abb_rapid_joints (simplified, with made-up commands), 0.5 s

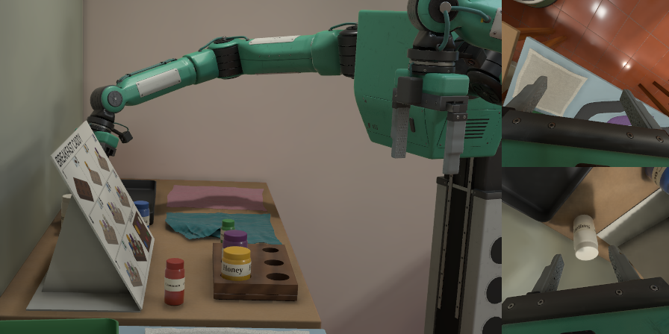R joints 79 61 -96 74 100 -50 -25, 706 -471 130, 36 24 -90, -55 83 0, 68. L joints 130 87 -116 111 97 -102 25, 447 514 357, 0 0 -100, 0 100 0, 110. Torso joints 706. Base. Camera 1140 1410 547, -42 -89 -19, -91 42 4
T_ROB_R: MoveAbsJ [79.2,60.7,-96.0,74.5,100.0,-49.8,-24.8], v10, fine, tool0;
T_ROB_R: g_MoveTo 67.7;
T_ROB_L: MoveAbsJ [130.3,86.6,-116.2,111.3,97.2,-102.1,25.0], v10, fine, tool0;
T_ROB_L: g_MoveTo 110.0;
Set_torso [705.6];
Set_base [0.0,0.0,0.0];

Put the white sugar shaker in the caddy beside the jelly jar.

T_ROB_R: MoveAbsJ [77.3,56.9,-95.4,69.9,100.4,-48.7,-25.9], v40, fine, tool0;
T_ROB_L: MoveAbsJ [130.2,86.5,-116.2,111.2,97.3,-102.1,25.0], v10, fine, tool0;
Set_base [-0.1,0.0,0.0];
